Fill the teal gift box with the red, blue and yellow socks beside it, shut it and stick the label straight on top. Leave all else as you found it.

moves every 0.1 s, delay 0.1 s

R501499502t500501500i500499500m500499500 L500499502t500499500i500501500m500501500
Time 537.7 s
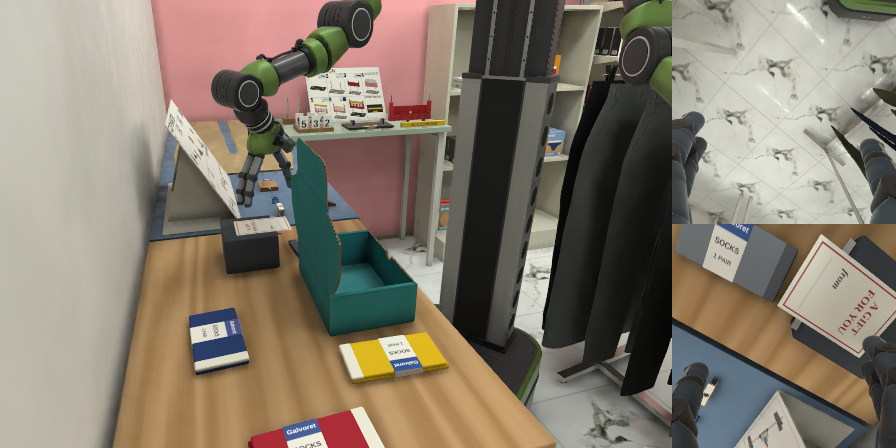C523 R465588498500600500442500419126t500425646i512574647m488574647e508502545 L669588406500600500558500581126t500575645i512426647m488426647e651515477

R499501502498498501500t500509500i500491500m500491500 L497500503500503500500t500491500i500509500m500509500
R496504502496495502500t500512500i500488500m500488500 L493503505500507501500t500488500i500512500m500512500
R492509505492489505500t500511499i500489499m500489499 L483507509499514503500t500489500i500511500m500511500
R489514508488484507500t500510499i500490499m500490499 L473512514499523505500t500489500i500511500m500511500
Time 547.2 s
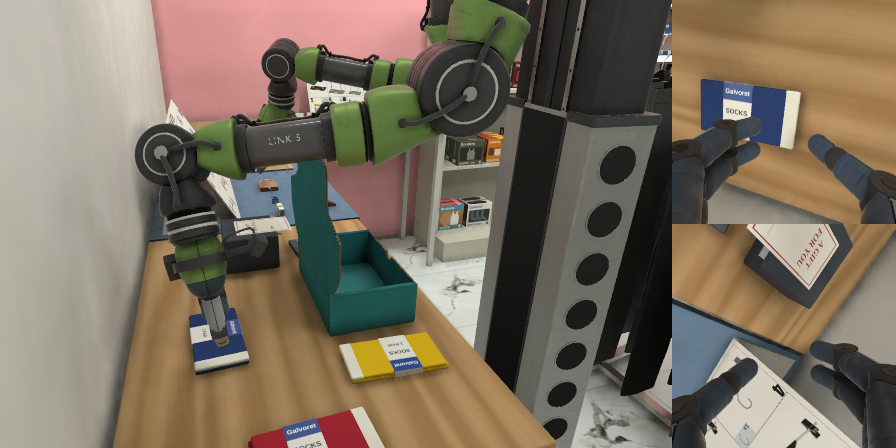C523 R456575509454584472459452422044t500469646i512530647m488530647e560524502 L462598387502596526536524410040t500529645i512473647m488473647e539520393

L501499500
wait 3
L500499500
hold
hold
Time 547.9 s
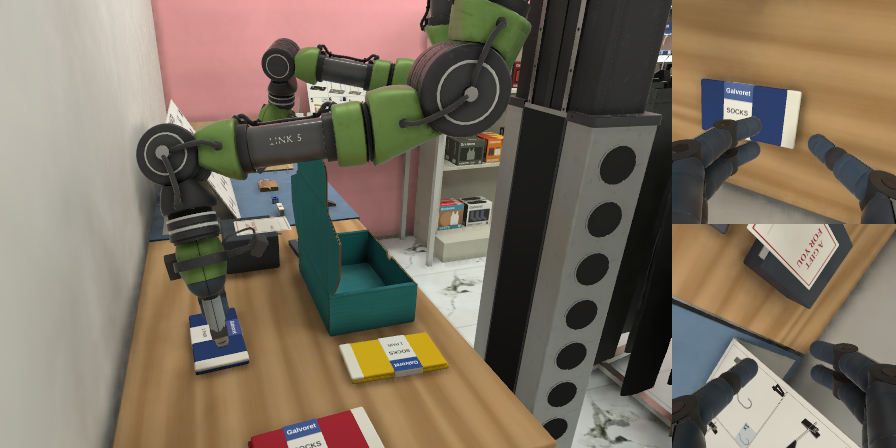C523 R456575509454584472459452422044t500469646i512530647m488530647e560524502 L462598387501597526535524410040t500529645i512473647m488473647e539520393

hold
L501509499
L501520499
L500533500
L500540501500499500500
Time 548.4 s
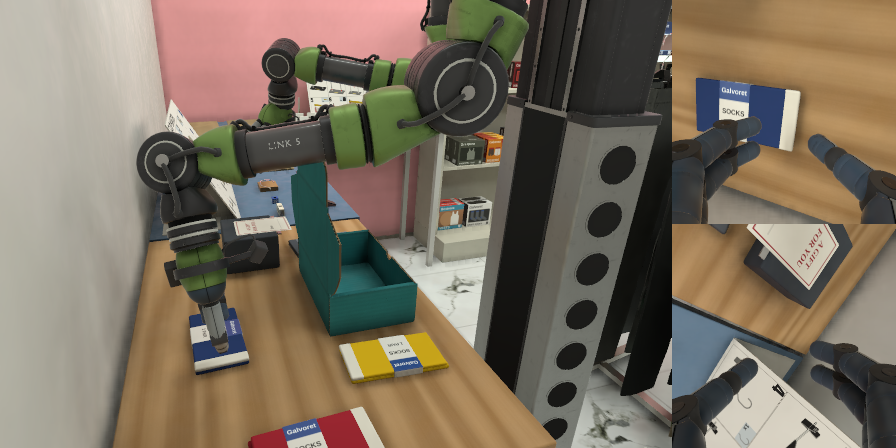C523 R456575509454584472459452422044t500469646i512530647m488530647e560524502 L462602387501597526536524410040t500529645i512473647m488473647e538520393

L500536503
L499527506
L498515510
L496506513
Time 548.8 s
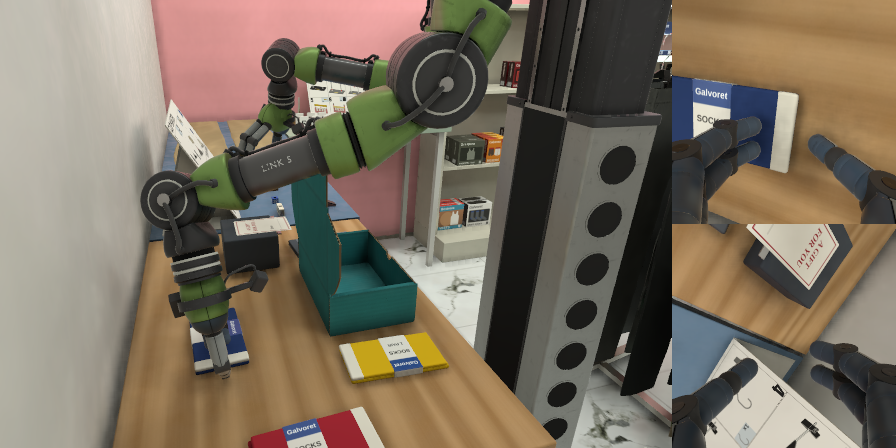C523 R456575509454584472459452422044t500469646i512530647m488530647e560524502 L461613388502596526536524410040t500529645i512473647m488473647e532517393

L496500515
L496497515501500501500
L496493514503500501500
L496488512505500502500
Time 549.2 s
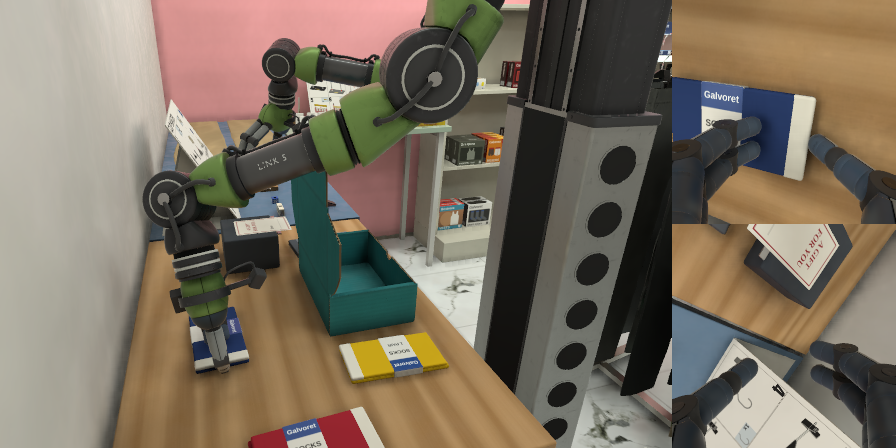C523 R456575509454584472459452422044t500469646i512530647m488530647e560524502 L460613393501596526536524410040t500530645i512473647m488473647e530516394

L496483512506499502500
L495480513507499503500
L495479515508499503500t500499500
L495480517509499503500
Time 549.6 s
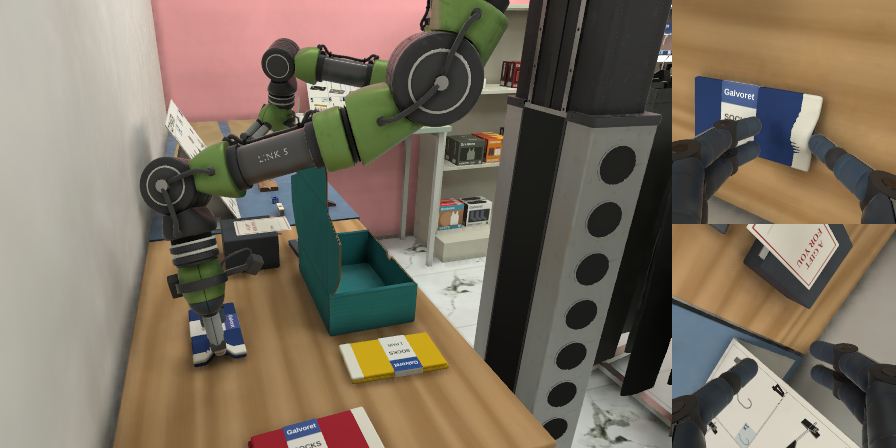C523 R456575509454584472459452422044t500469646i512530647m488530647e560524502 L458608397498595532536531412040t500530645i512473647m488473647e532517395

L494481519509499503500
L493483520509499504500
L492485522510499504500
L492488523511499504500
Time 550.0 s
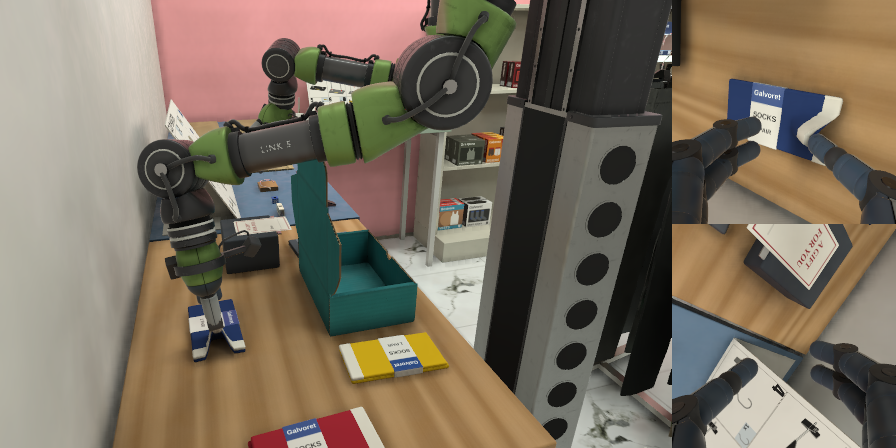C523 R456575509454584472459452422044t500469646i512530647m488530647e560524502 L456602403495591541536540416039t500529645i512473647m488473647e534518395

L492493524511499504500
L492498523511499504500
L494505520508499503500
L496511515
